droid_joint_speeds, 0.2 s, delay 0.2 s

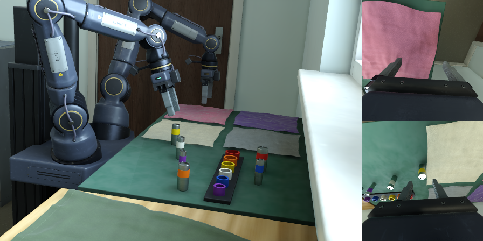R joints -30 -2 0 118 -31 59 41, 373 -143 889, 34 0 -94, 0 100 0, 52. L joints 11 8 -5 100 -20 67 -9, 391 371 830, 0 0 -100, 0 100 0, 110. Torso joints 312. Base. Camera 678 -1469 1206, -20 95 -25, 97 22 6

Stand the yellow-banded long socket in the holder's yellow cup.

[0.07, 0.15, -0.06, 0.12, -0.09, -0.29, 0.05, 0.58, 0.00, 0.00, 0.00, 0.00, 0.00, 0.00, 0.00, 0.00, 0.000, 0.000, 0.000, 0.00]
